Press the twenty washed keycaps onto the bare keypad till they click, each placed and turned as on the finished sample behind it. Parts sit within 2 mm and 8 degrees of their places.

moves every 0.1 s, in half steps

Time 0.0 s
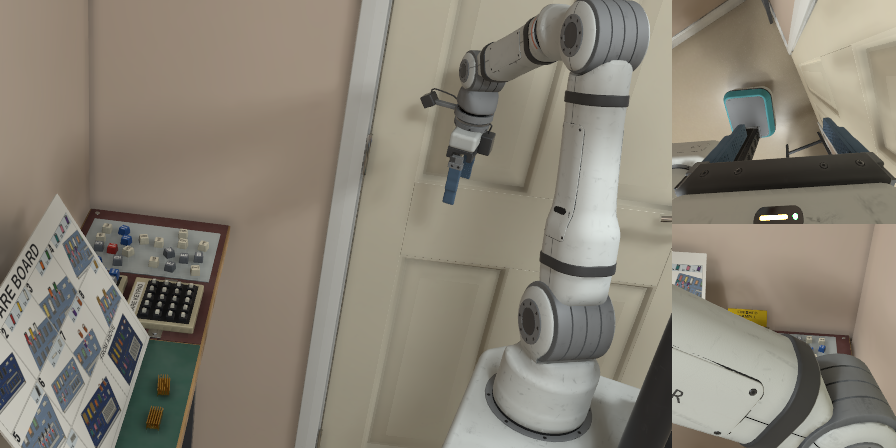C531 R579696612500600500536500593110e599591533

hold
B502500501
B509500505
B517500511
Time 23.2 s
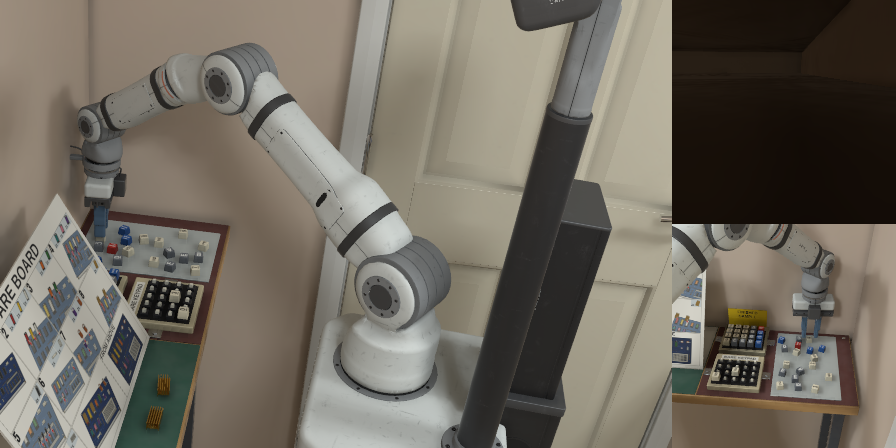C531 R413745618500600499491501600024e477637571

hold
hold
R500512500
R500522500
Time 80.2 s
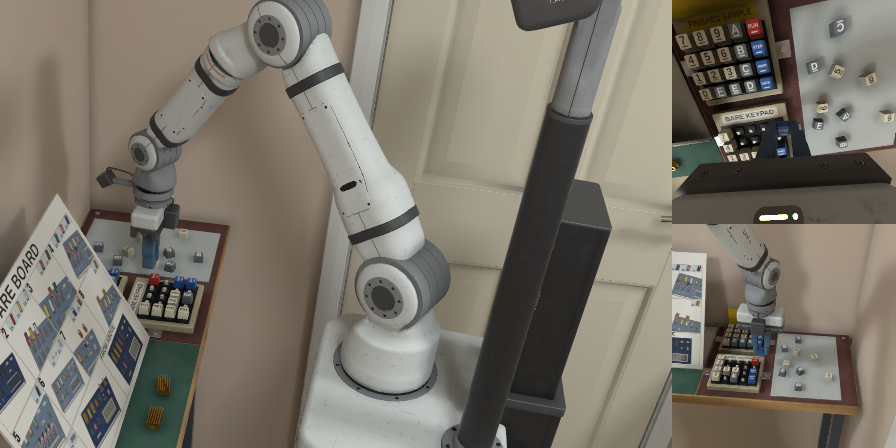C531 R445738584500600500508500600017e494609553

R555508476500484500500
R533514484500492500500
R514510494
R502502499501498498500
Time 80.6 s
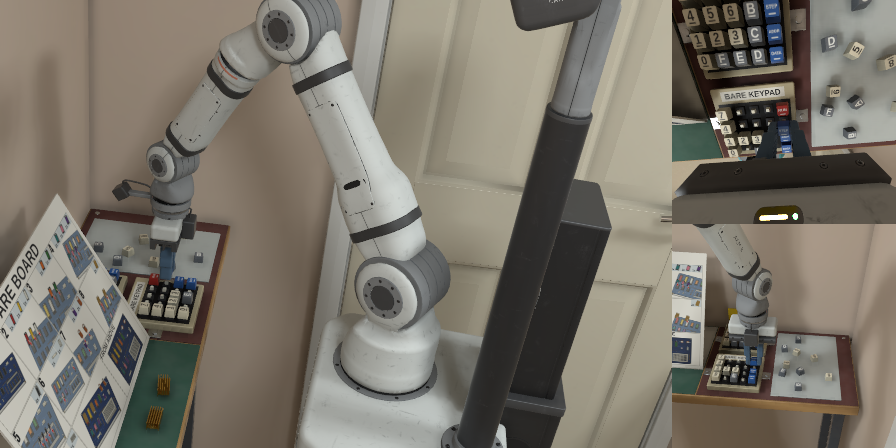C531 R451740581500600500502500600017e498606551

hold
R500500500
R500502500
R500510500500502500500
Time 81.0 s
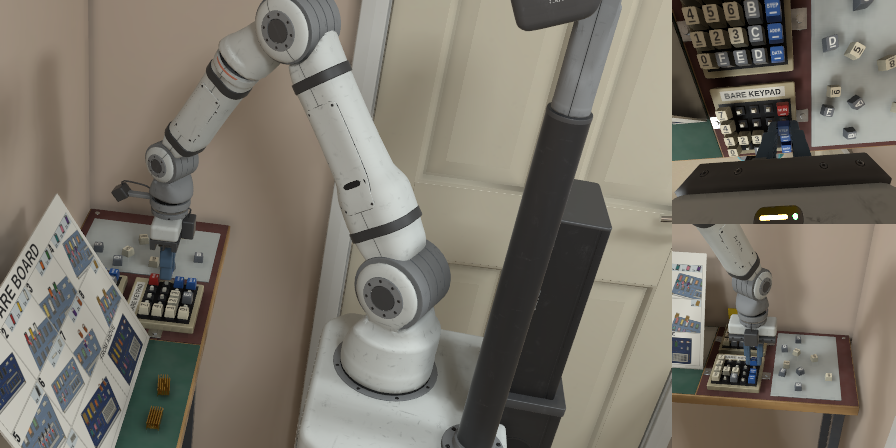C531 R451741581500600500501500600017e497606551

R500518500
R500520500
R500516500
R500514500
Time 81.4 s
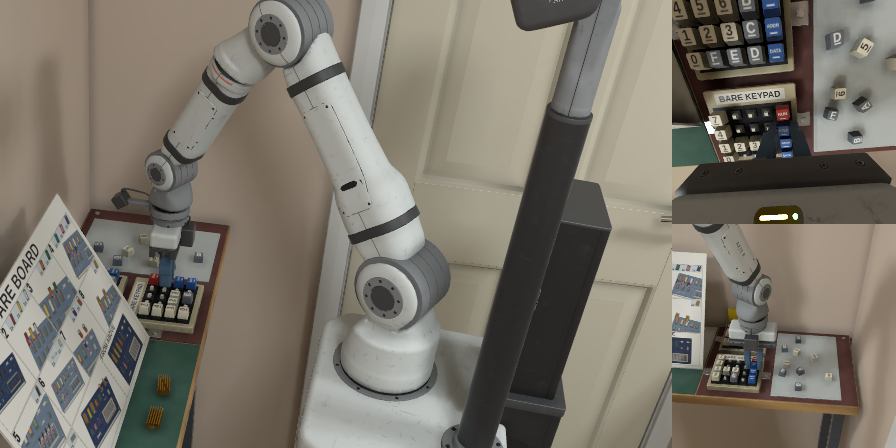C531 R451745581500600500502500600017e495608553

R500516500
R500516500
R500516500
R500506500
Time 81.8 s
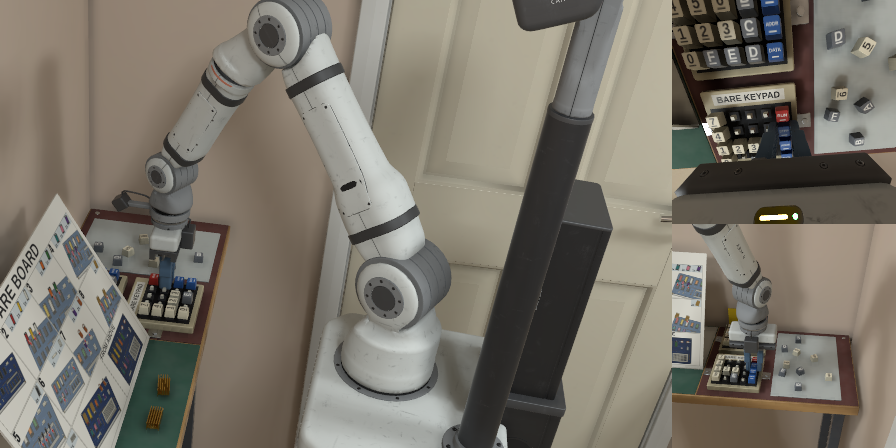C531 R451746581500600500502500600018e494609553

R500496500
R500494500
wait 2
R500494500499500502510
R500494500499500502504
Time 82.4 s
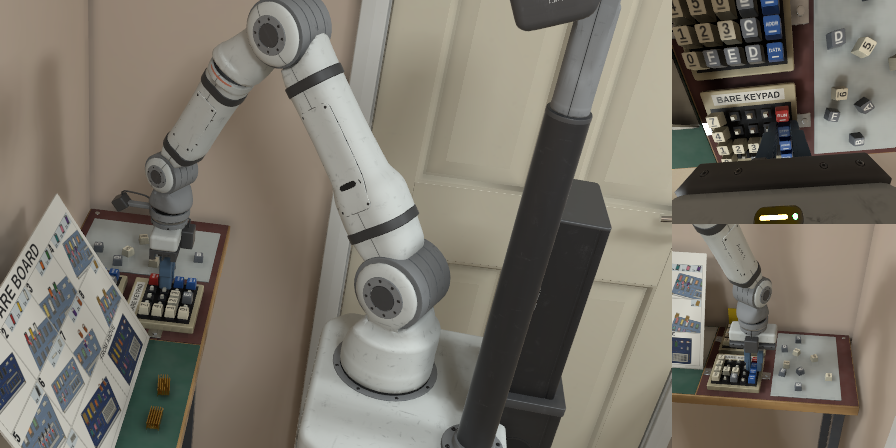C531 R451746581500600500502500600018e495609553

R500484500500500500500
R501466498
R496460507500500500503
R489472530
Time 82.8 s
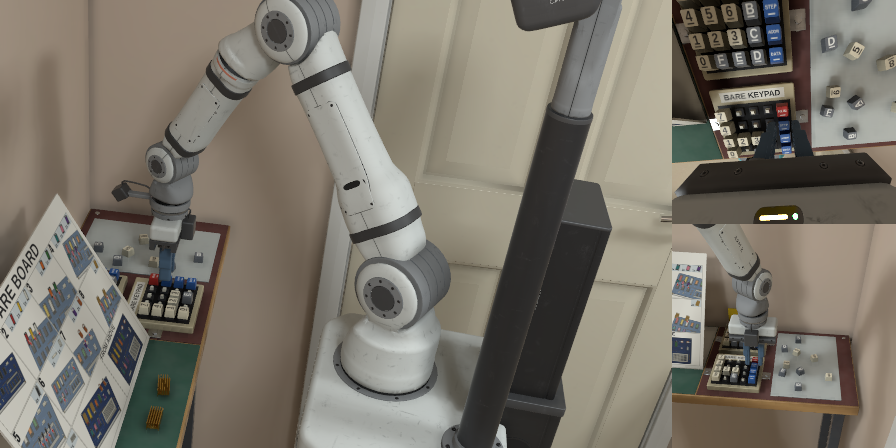C531 R451740582500600501502499600024e497606552

R475496559
R460520584
R460532584
R473528561
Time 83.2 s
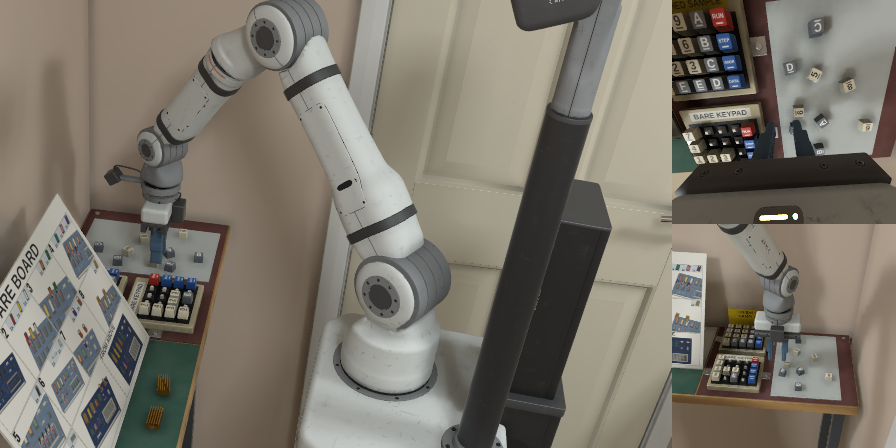C531 R443743598500600500502500600024e493614560

R487518532
hold
R499502504
hold
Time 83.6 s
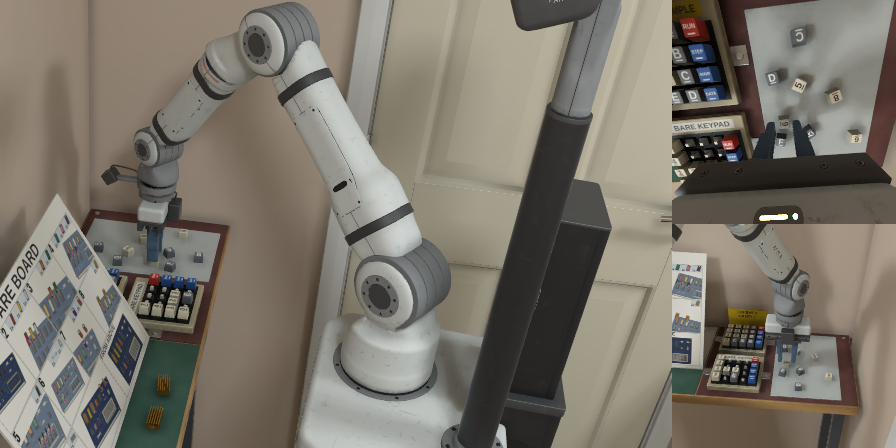C531 R442745602500600500502500600024e491617563

hold
R500510500
R500520500
R500522500
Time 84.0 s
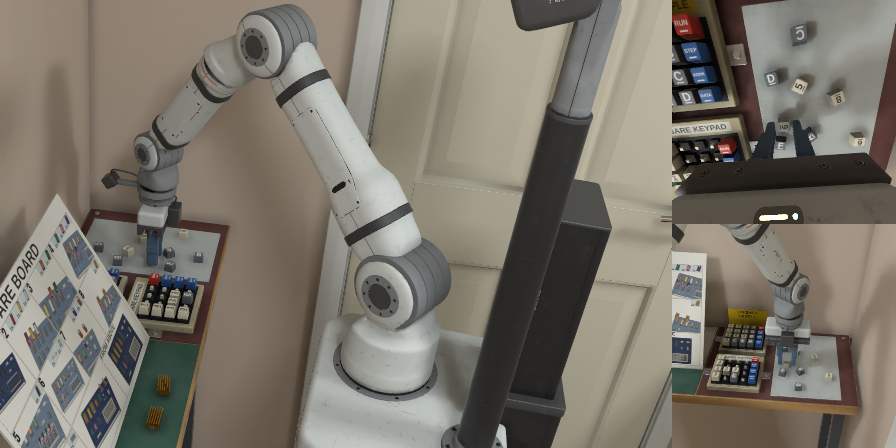C531 R442748602500600500502500600024e490618564

R500516500
R500508500
hold
hold
R500500500500498500476
